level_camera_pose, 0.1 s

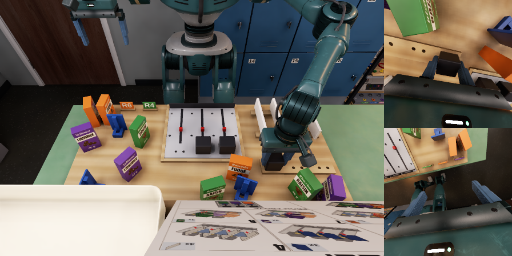R -259 332 626, 0 100 0, -100 0 0, 110. L 227 545 339, 0 100 1, -100 0 1, 46. Base. Camera 1447, -1 76 65, 100 1 0
R435583406500600500400500500110 L557636335500600501400500501046 B500500500

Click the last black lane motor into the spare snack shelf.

L556630335500600500400500501037
